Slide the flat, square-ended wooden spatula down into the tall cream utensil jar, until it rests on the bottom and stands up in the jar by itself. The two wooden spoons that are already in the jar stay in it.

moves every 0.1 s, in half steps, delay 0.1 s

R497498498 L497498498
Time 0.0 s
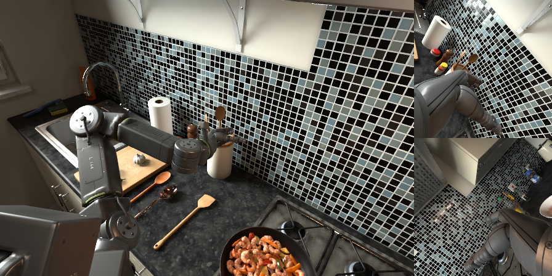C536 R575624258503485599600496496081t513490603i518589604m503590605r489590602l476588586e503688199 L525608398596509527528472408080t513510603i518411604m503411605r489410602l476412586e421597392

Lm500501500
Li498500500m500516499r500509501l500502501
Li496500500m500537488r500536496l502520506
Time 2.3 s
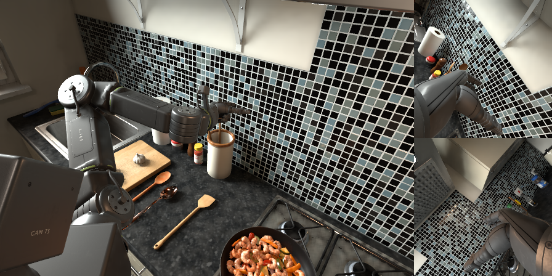C536 R575599258503485599600496496081t513490603i518589604m503590605r489590602l476588586e504666199 L525584398596509527528472408061t513511603i513411604m505463563r492466556l482467550e421575391

R498446499e500446500 L497446498e502448501
R498446499e500448500 L498446499e502446501
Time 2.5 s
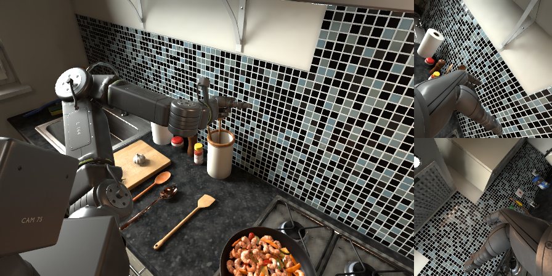C536 R575595257503485599600496496081t513490603i518589604m503590605r489590602l476588586e504661199 L525579398596509527528472408061t513511603i513411604m505463563r492466556l482467550e421571391

R498446499e500448500 L498446499e502446501
R497448498e499450502 L497448498e502448501
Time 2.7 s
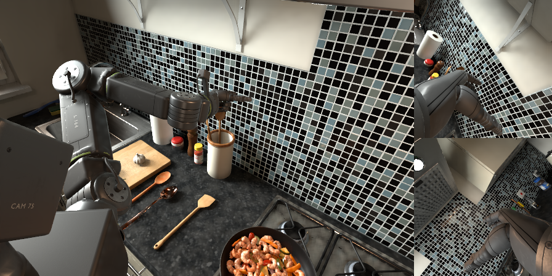C536 R575590258503485599600496496081t513490603i518589604m503590605r489590602l476588586e504657199 L525575398596509527528472408061t513511603i513411604m505463563r492466556l482467550e421566391

R497448498e499450502 L498448496e502448501
R497448498e500448500 L498446496e502448501
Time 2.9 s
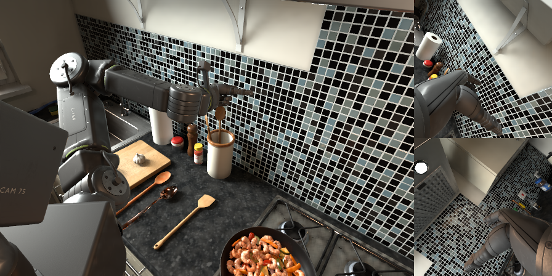C536 R575586258503485599600496496081t513490603i518589604m503590605r489590602l476588586e504652199 L525570398596509527528472408061t513511603i513411604m505463563r492466556l482467550e421561391

R497448498e500448500 L497446498e502448501
R497448498e500448500 L497448498e502448501
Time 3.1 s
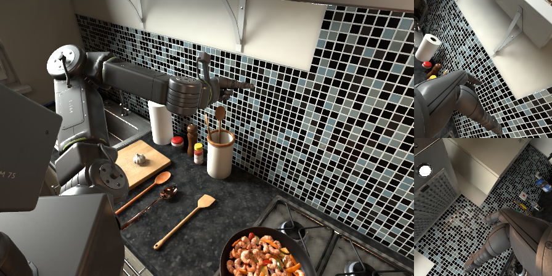C536 R575581258503485599600496496081t513490603i518589604m503590605r489590602l476588586e504648199 L525566398596509527528472408061t513511603i513411604m505463563r492466556l482467550e421557391

R497454498e497452501 L497454498e502450501
R497462498e493458500 L497462498e503454502
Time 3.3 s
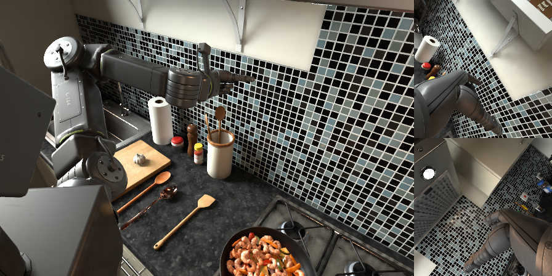C536 R575577258503485599600496496081t513490603i518589604m503590605r489590602l476588586e504643199 L525561398596509527528472408061t513511603i513411604m505463563r492466556l482467550e421552391

R498474499e494470501 L498474499e503468502
hold
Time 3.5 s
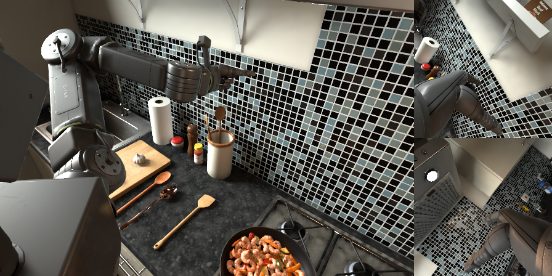C536 R575574258503485599600496496081t513490603i518589604m503590605r489590602l476588586e503639199 L525558398596509527528472408061t513511603i513411604m505463563r492466556l482467550e421548391

R499496497
hold
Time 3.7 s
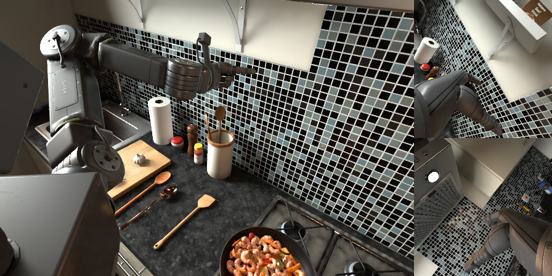C536 R575573258503485599600496496081t513490603i518589604m503590605r489590602l476588586e503638199 L525558398596509527528472408061t513511603i513411604m505463563r492466556l482467550e421546392

hold
hold
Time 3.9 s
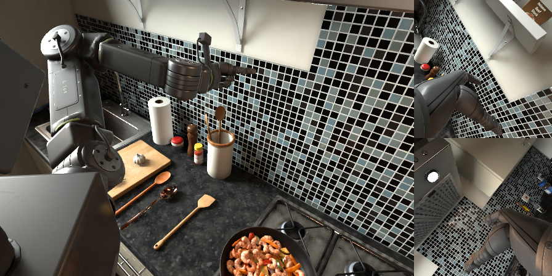C536 R576573258503485599600496497081t513490603i518589604m503590605r489590602l476588586e503638199 L525558399596509527528472408061t513511603i513411604m505463563r492466556l482467550e421546392

hold
L501510503490506493500t500496501i500504501e491500496
L506524509477512487500t500490501i500509501e480504494
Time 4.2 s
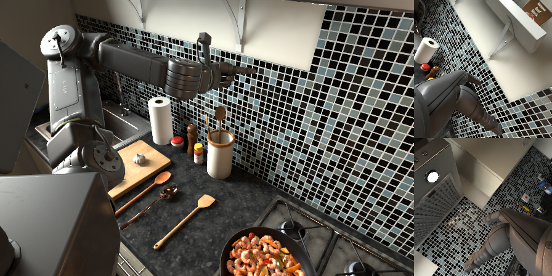C536 R576573257503485599600496496081t513490603i518589604m503590605r489590602l476588586e503638199 L525557398596509527528472408061t513511603i513411604m505463563r492466556l482467550e421546392

L511536517466516482500t500489501i500511501e474520499
L510546524460518481500t500487500i500514500e474542509
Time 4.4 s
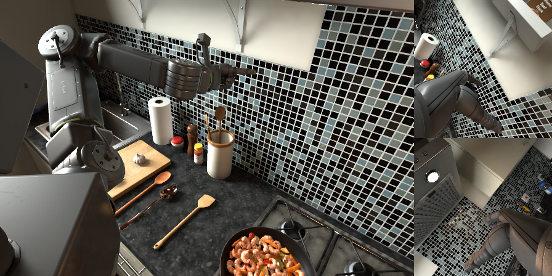C536 R576573257503485599600496497081t513490603i518589604m503590605r489590602l476588586e503637199 L526559399597508523524466409054t513507604i513416605m505463563r492466556l482467550e420546391

L508556527453518481500t500488500i500513500e469552510
L503568528447520482500t500488500i500513500e467546502
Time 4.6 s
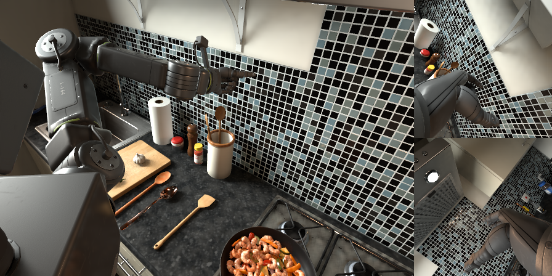C536 R576573257503485599600496497081t513490603i518589604m503590605r489590602l476588586e503637199 L527563401598504517517455413043t513499605i513423605m505463563r492466556l482467550e417549392

L491580521443518484500t500486500i500512500e460534492
R497498498 L479588510442518485500t500488500i500510500
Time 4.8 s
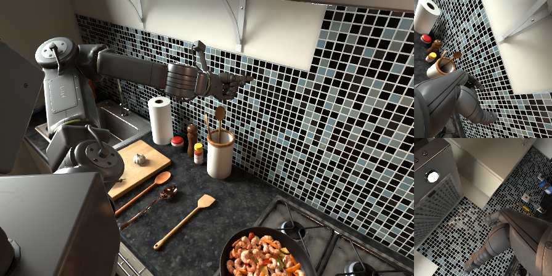C536 R576573258503485599600496497081t513490603i518589604m503590605r489590602l476588586e503637199 L528569403599501511509441420031t513492604i513432605m505463563r492466556l482467550e415554392

L469594499440516489500i500505500
L462600492440514493500t500498500i500503500
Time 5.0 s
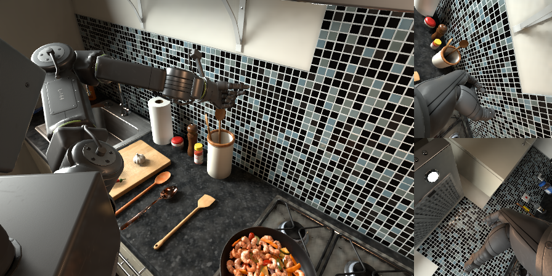C536 R576573258503485599600496497081t513490603i518589604m503590605r489590602l476588586e503637199 L527576405600497506502428431020t513484605i513439605m505463563r492466556l482467550e411556391

L458602484437512497500t500501500
L454604479438510499500t500493498i500509498m500500499r500500499l500500499
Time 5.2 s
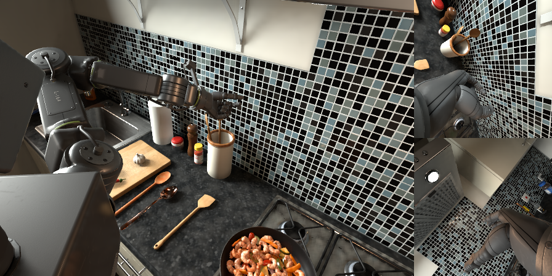C536 R575573258503485599600496497081t513490603i518589604m503590605r489590602l476588586e503637199 L524585404600495502497416445016t513481605i513441605m505463563r492466556l482467550e407558389

L451604472437506504500t500498500i500501500
L447604467438504507500t500493499i500506499
